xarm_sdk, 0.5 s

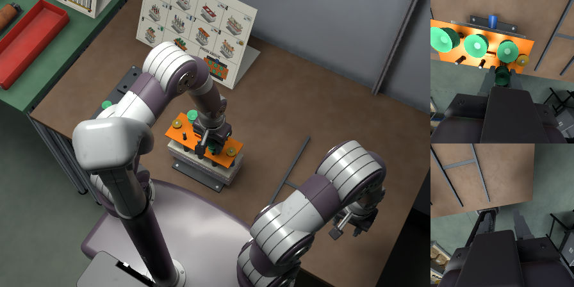R 310 -296 245, -1 0 -100, 0 -100 0, 46. L 345 127 217, -1 0 -100, 1 -100 0, 30. Base. Camera -228 -276 1573, 38 26 -89, 52 -85 -3
right.set_servo_cartesian([309.9, -296.3, 244.7, 180.0, 0.8, 0.2])
right.set_gripper_position(416)
left.set_servo_cartesian([345.0, 127.3, 217.4, -179.9, 0.5, 0.3])
left.set_gripper_position(276)
base.move(0.0, 0.0, 0.0)

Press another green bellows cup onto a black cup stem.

right.set_servo_cartesian([309.6, -296.2, 244.7, 179.9, 0.8, 0.2])
left.set_servo_cartesian([344.4, 126.9, 218.8, -179.8, 0.6, 0.3])
left.set_gripper_position(411)
